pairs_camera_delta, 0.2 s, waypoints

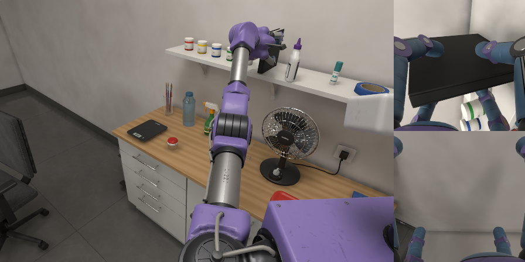R 952 -198 689, 56 8 83, 75 37 -54, 195, tips 0 -110 179, 109 0 179, 0 109 179, -109 0 179. L 313 -364 1083, 56 -10 82, 41 90 -17, 72, tips 0 46 179, 45 1 178, 0 -46 178, -46 -1 178. Camera 883, 4 -84 -54

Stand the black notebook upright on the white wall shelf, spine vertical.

R: position x=+0 y=+0 z=+0 | L: position x=-1 y=+0 z=-1 grip=-1 thumb thumb_x=+0 thumb_y=+0 thumb_z=+0 index index_x=+1 index_y=+0 index_z=+0 middle middle_x=+0 middle_y=+0 middle_z=+0 ring ring_x=+0 ring_y=+0 ring_z=+0
